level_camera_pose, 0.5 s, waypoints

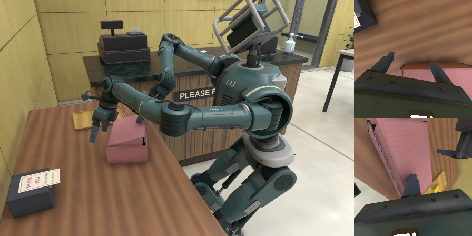R -153 490 918, -57 82 -4, -82 -57 -8, 0. L -296 501 821, -35 93 -7, 16 14 98, 95. Base. Camera 615, 1 46 89, 100 -2 0
R462623479443582496418443492000 L426625455465593493516514598095 B500500500

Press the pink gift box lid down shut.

R463632480443582496418443492000 L424625444442581493534532589089
